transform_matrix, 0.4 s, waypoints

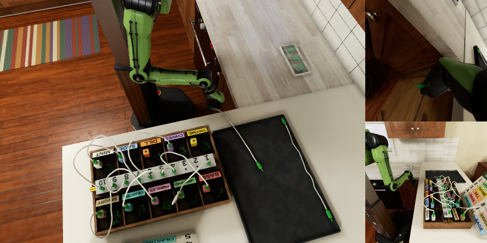R 353 -232 847, -21 -30 -93, 94 21 -28, 3, tips 15 33 125, 16 58 126, 6 43 74, -10 40 66. Base. Camera 311 -845 1934, -8 42 -90, 99 14 -2
matrix: -0.275 0.938 -0.209 0.353 0.932 0.208 -0.296 -0.232 -0.235 -0.276 -0.932 0.847; gripper: 0.003; thumb: 0.015 0.033 0.125; index: 0.016 0.058 0.126; middle: 0.006 0.043 0.074; ring: -0.010 0.040 0.066
base: 0.000 0.000 0.000

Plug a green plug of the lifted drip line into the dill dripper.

matrix: -0.276 0.938 -0.209 0.360 0.933 0.209 -0.294 -0.234 -0.232 -0.276 -0.933 0.918; gripper: 0.000; thumb: 0.017 0.051 0.118; index: 0.019 0.040 0.118; middle: 0.006 0.043 0.071; ring: -0.010 0.040 0.062
